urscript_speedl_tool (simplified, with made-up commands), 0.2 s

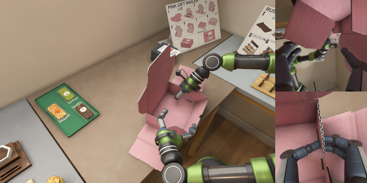R 206 671 639, -29 89 34, 56 -13 82, 0, tips 0 -7 129, 12 8 130, -12 8 130. L 163 591 420, 46 22 86, -84 -21 50, 100, tips 0 59 145, 12 -58 147, -12 -58 147. Base. Camera 692, 1 72 70, 100 -1 0

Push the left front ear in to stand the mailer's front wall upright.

right: speedl(in_tool([0.000, 0.000, 0.000, 0.00, 0.00, 0.00]), a=5)
right: rq_move(255)
right: set_thumb([0.000, 0.000, 0.000])
right: set_index([0.000, 0.000, 0.000])
right: set_middle([0.000, 0.000, 0.000])
left: speedl(in_tool([0.005, 0.061, 0.002, 0.00, 0.00, 0.00]), a=5)
left: rq_move(52)
left: set_thumb([0.000, 0.000, 0.000])
left: set_index([0.000, 0.000, 0.000])
left: set_middle([0.000, 0.000, 0.000])
set_base([0.000, 0.000, 0.00])
